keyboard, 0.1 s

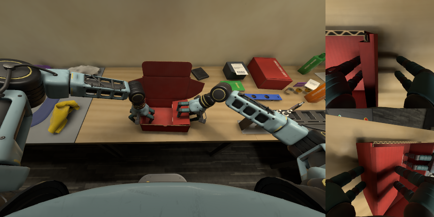R 105 526 308, -55 84 1, -84 -55 2, 58, tips 19 -37 119, 19 37 119, -19 37 119, -19 -37 119. L -110 572 316, -1 100 0, -100 -1 4, 67, tips 19 42 127, 19 -41 127, -19 -41 127, -19 42 127. Base. Head -1 56. Camera 585, 0 83 56, 100 0 0

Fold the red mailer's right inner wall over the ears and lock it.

R> f5 l3 x1 L> z7
